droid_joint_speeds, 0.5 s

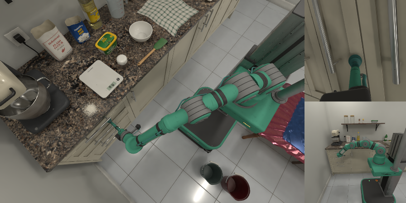R joints 26 71 21 42 -99 60 18, 681 -565 86, 0 -87 -50, 0 -50 87, 40. Torso joints 527. Camera 668 -186 1074, -27 -23 -94, -65 76 0

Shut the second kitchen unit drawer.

[-0.16, -0.38, 0.17, 0.31, 0.00, 0.12, 0.09, 0.00, 0.000]
